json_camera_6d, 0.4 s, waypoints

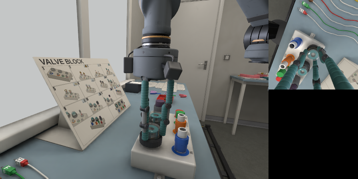R 44 103 345, -2 97 22, -58 17 -80, 43. Camera 269, 3 -97 -22
{"arm": {"position": [0.044, 0.103, 0.345], "rotation": [0.816, 0.146, -0.560, -0.578, 0.168, -0.798], "gripper": 0.043}}

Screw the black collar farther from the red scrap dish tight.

{"arm": {"position": [0.044, 0.099, 0.344], "rotation": [0.383, 0.218, -0.898, -0.923, 0.064, -0.379], "gripper": 0.033}}
